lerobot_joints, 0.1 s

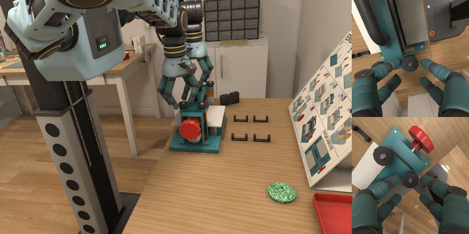R joints 118 30 -120 124 -76 65 40, 353 -76 943, 0 0 -100, -72 -70 0, 32, tips 19 -24 131, 19 24 131, -19 24 131, -19 -24 131. L joints 90 41 -93 123 -92 88 -113, 370 98 943, 0 0 -100, -97 25 0, 32, tips 18 24 131, 19 -24 131, -19 -24 131, -19 24 131. Torso joints 692. Base. Camera 546 -757 1257, -26 85 -46, 96 24 -10
{"right_j1.pos": 118.2, "right_j2.pos": 29.9, "right_j3.pos": -119.6, "right_j4.pos": 123.8, "right_j5.pos": -76.5, "right_j6.pos": 65.0, "right_j7.pos": 40.3, "right_grip.pos": 29, "right_thumb_x.pos": 18.8, "right_thumb_y.pos": -23.9, "right_thumb_z.pos": 131.1, "right_index_x.pos": 18.6, "right_index_y.pos": 24.3, "right_index_z.pos": 131.4, "right_middle_x.pos": -18.6, "right_middle_y.pos": 24.1, "right_middle_z.pos": 130.8, "right_ring_x.pos": -18.6, "right_ring_y.pos": -24.0, "right_ring_z.pos": 130.8, "left_j1.pos": 89.5, "left_j2.pos": 41.1, "left_j3.pos": -92.7, "left_j4.pos": 122.7, "left_j5.pos": -91.8, "left_j6.pos": 87.5, "left_j7.pos": -112.9, "left_grip.pos": 28, "left_thumb_x.pos": 18.5, "left_thumb_y.pos": 24.0, "left_thumb_z.pos": 131.0, "left_index_x.pos": 18.6, "left_index_y.pos": -24.0, "left_index_z.pos": 131.4, "left_middle_x.pos": -18.6, "left_middle_y.pos": -24.0, "left_middle_z.pos": 131.1, "left_ring_x.pos": -18.6, "left_ring_y.pos": 24.5, "left_ring_z.pos": 131.0, "t1.pos": 692.4, "forward.pos": 0.0, "left.pos": 0.0, "turn_left.pos": 0.0}

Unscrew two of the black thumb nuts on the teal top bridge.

{"right_j1.pos": 118.5, "right_j2.pos": 29.3, "right_j3.pos": -119.9, "right_j4.pos": 123.3, "right_j5.pos": -76.1, "right_j6.pos": 64.6, "right_j7.pos": 48.4, "right_grip.pos": 20, "right_thumb_x.pos": 18.8, "right_thumb_y.pos": -19.8, "right_thumb_z.pos": 131.1, "right_index_x.pos": 18.6, "right_index_y.pos": 18.9, "right_index_z.pos": 131.4, "right_middle_x.pos": -18.6, "right_middle_y.pos": 20.5, "right_middle_z.pos": 130.8, "right_ring_x.pos": -18.6, "right_ring_y.pos": -20.4, "right_ring_z.pos": 130.8, "left_j1.pos": 89.7, "left_j2.pos": 40.6, "left_j3.pos": -92.7, "left_j4.pos": 122.1, "left_j5.pos": -92.1, "left_j6.pos": 87.7, "left_j7.pos": -121.4, "left_grip.pos": 20, "left_thumb_x.pos": 18.5, "left_thumb_y.pos": 19.7, "left_thumb_z.pos": 131.0, "left_index_x.pos": 18.6, "left_index_y.pos": -18.8, "left_index_z.pos": 131.4, "left_middle_x.pos": -18.6, "left_middle_y.pos": -19.6, "left_middle_z.pos": 131.1, "left_ring_x.pos": -18.6, "left_ring_y.pos": 20.0, "left_ring_z.pos": 131.0, "t1.pos": 692.5, "forward.pos": 0.0, "left.pos": -0.2, "turn_left.pos": 0.0}
